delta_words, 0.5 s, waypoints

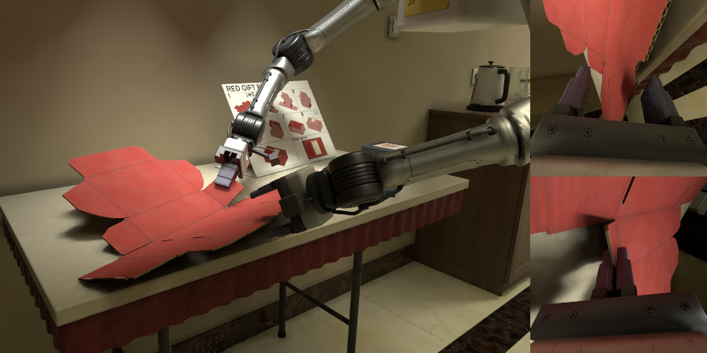R -98 290 984, -33 66 -67, -3 -72 -69, 2. L 10 258 703, -75 47 46, 40 88 -25, 64. Base. Camera 338, 0 27 96, 100 -1 0

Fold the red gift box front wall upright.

R down 1 tipaway 0 close 2 L left 22 down 14 away 13 tipaway 0 B500500500
